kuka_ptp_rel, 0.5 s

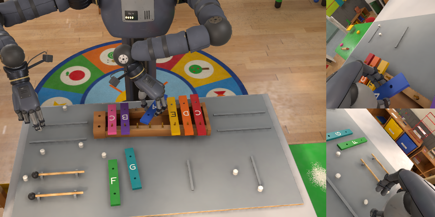R joints 63 72 -58 106 77 -62 12, 545 -345 141, 0 0 -100, 94 34 0, 35, tips 15 22 124, 24 72 125, 7 71 125, -10 41 66, -21 39 59. L joints 95 8 -103 98 75 -110 149, 484 31 102, -1 0 -100, -49 -87 0, 24, tips 15 -27 124, 24 -66 125, 7 -66 125, -10 -42 56, -22 -42 51. Torso joints 633. Camera 1476 -10 1104, -70 6 -71, 7 100 1

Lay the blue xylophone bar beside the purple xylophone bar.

R: PTP_REL {A1 0.46, A2 0.08, A3 0.22, A4 0.12, A5 0.33, A6 -0.57, A7 -0.01}
R: GRIP(34.9)
L: PTP_REL {A1 -2.05, A2 -12.64, A3 0.18, A4 -22.88, A5 12.91, A6 -4.70, A7 17.48}
L: GRIP(10.0)
SET_torso({t1 -4.6})
